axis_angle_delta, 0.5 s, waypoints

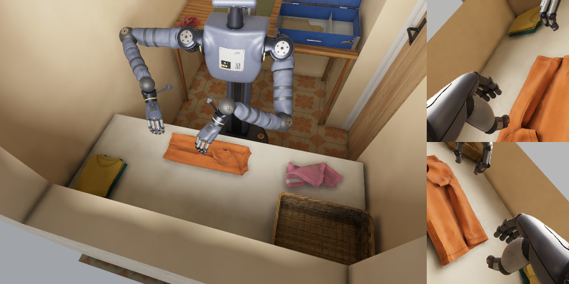R 450 -287 123, 24 6 -97, 81 54 24, 40, tips 15 20 124, 21 74 125, 4 76 125, -12 76 122, -28 78 109. L 507 -33 141, 11 -5 -99, -80 58 -12, 44, tips 15 -18 124, 21 -76 125, 4 -76 125, -13 -77 122, -28 -78 109. Base. Camera 1107 228 1110, -53 -20 -82, -27 96 -6

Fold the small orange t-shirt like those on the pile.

right position: -1.5 0.6 -1.3; rotation: -0.20 -0.02 0.98 14.5; gripper: 3.4; thumb: 0.0 0.4 -0.1; index: 0.0 -0.5 -0.1; middle: 0.0 -0.3 -0.1; ring: 0.0 -0.3 0.0; little: 0.0 -0.3 0.0
left position: 1.3 -6.8 -1.7; rotation: 0.15 0.23 -0.96 16.2; gripper: 3.4; thumb: 0.0 -0.7 0.0; index: 0.0 0.3 0.0; middle: 0.0 0.3 0.0; ring: 0.0 0.3 0.0; little: 0.0 0.3 0.0
base: 0.0 0.0 0.0
